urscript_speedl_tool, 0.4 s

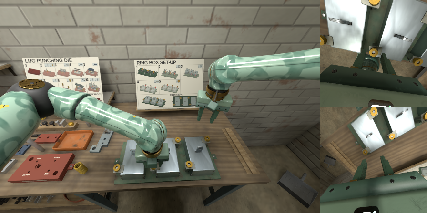R 191 341 315, 0 100 0, -97 0 26, 40. L -28 469 184, -1 100 0, 100 1 6, 43. Base. Camera 570, 0 65 76, 100 0 0

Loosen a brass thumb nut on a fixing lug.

speedl(in_tool([0.000, 0.000, 0.000, 0.00, 0.00, 0.00]), a=5) # right
rq_move(162) # right
speedl(in_tool([-0.002, -0.001, 0.036, 0.00, 0.00, 0.00]), a=5) # left
rq_move(155) # left
set_base([0.000, 0.000, 0.000])
